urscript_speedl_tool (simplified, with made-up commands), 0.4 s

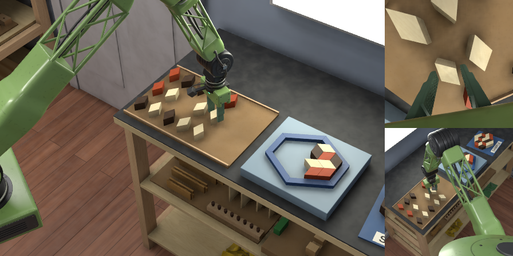R 21 1456 1522, 0 100 0, -51 0 86, 45. Base. Camera 1485, -3 70 71, 100 4 0

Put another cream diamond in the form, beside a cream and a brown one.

speedl(in_tool([0.000, 0.000, 0.001, 0.00, 0.00, 0.00]), a=5)
rq_move(196)
set_base([0.000, 0.000, 0.000])
